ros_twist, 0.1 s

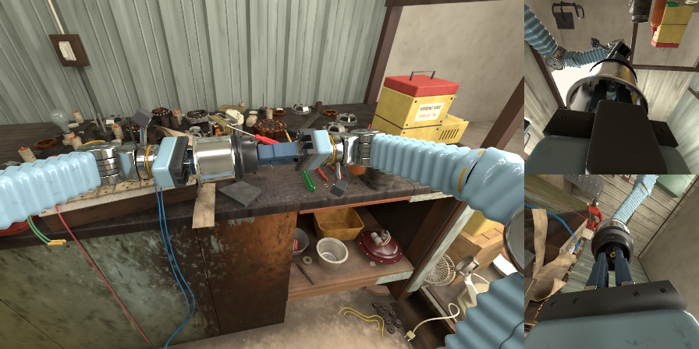R 444 -90 191, 1 100 1, -60 0 80, 17. L 444 -16 191, -9 -100 -1, 98 -10 18, 20. Camera 59 -16 417, 81 -15 -57, -18 -98 0

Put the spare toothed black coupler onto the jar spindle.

right_twist: {linear: {x: 0.002, y: 0.007, z: -0.003}, angular: {x: -0.01, y: -2.06, z: -0.03}}
right_gripper: {position: 0.017}
left_twist: {linear: {x: -0.004, y: 0.000, z: -0.001}, angular: {x: 0.06, y: 2.05, z: 0.00}}
left_gripper: {position: 0.011}
